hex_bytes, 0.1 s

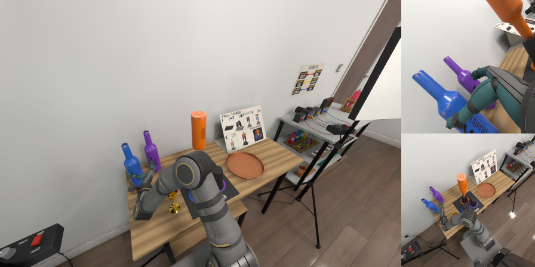R -300 512 455, -79 -3 61, 61 -1 79, 81, tips 13 -16 100, 17 95 101, 3 96 102. Base. Camera 705, 0 56 83, 100 0 0

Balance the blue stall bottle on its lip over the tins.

7667F28297E97E97FB000800800800800800800800800800800800800
